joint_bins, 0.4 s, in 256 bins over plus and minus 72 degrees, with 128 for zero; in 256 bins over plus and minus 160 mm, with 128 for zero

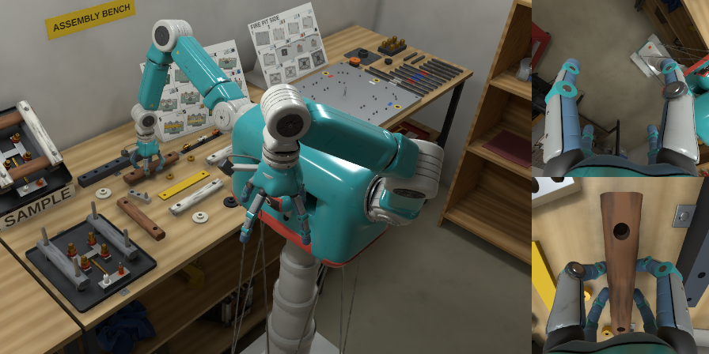R joints 16 122 -87 116 -70 18 -60, 104 -617 30, 0 0 -100, -70 -71 0, 47, tips 0 -29 122, 32 0 123, 0 32 122, -29 0 122. L joints 139 53 -102 59 -47 115 -54, 433 235 576, 0 0 -100, 0 -100 0, 126, tips 0 73 123, 73 0 123, 0 -73 123, -73 0 123. Torso joints 518. Base. Camera 1003 703 1240, -59 -52 -62, -69 72 6

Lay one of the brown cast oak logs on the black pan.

138 147 136 136 143 147 119 66 128 128 128 128 128 129 128 128 128 128 128 128 128 128 128 127 128 128 128 255 128 128 128 128 128 128 128 128 128 128 128 128 128 128 128 128
